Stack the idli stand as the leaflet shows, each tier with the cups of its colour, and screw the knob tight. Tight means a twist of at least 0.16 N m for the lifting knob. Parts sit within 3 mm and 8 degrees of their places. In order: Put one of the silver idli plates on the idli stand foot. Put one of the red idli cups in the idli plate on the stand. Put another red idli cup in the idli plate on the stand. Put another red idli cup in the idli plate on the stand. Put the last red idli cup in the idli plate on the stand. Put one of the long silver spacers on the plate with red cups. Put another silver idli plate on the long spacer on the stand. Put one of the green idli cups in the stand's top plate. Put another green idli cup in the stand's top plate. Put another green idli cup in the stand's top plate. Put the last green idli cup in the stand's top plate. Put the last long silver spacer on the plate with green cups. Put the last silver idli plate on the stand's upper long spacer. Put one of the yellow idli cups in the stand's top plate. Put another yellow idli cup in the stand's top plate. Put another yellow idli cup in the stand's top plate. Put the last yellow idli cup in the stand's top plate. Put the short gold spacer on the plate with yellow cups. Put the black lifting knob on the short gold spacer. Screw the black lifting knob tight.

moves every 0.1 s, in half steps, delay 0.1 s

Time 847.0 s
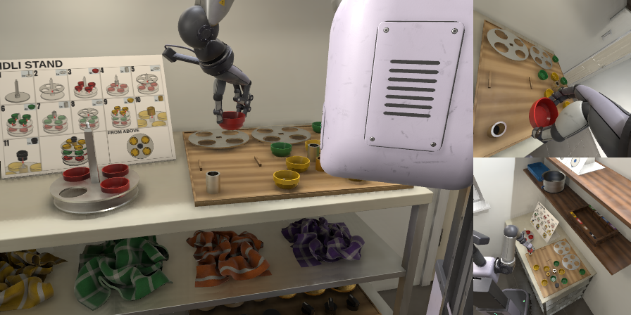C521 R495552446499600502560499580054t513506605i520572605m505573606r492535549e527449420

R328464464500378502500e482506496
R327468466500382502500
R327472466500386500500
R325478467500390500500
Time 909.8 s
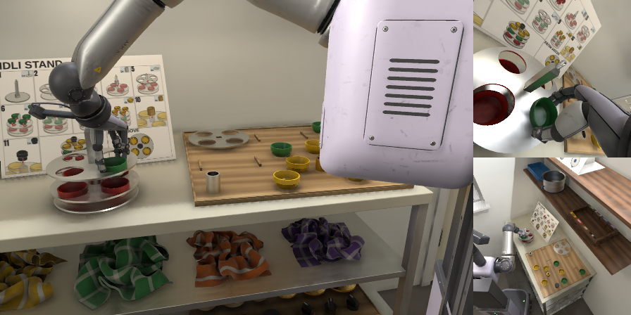C521 R437574437502600500527499596054t513506605i520573605m505573606r492536549e489483411

Rt500498500i500502500m500501500
R500490498t500497500i500503500m500503500
R500462498t500497500i500505500m500505500
R508434502500502500500t500495500i500505500m500506500r500499502
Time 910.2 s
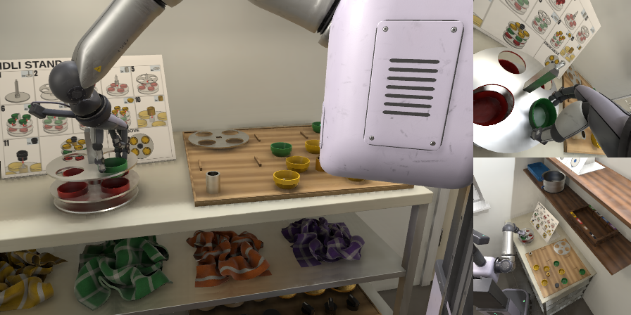C521 R437573437502600500527499596059t513503605i520575606m505575606r492536549e489482411

R542426525500512500500r500499504
R583440554500524500500r500499504
R618462580500536500500r500499504e558434543
R636480592500540500500r500499503e560442547
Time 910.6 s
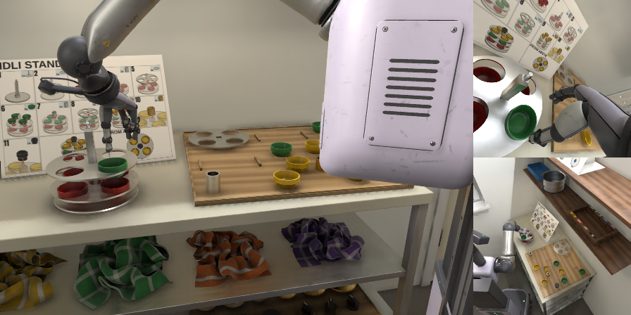C521 R444563442502600500534499594068t513499605i520579606m505580606r492534552e494474414

R642494595500542500500e559452549
R644500595500544500500r500500501e558462553
R644506595500544500500e556470555
R644508595500544500500e556478555
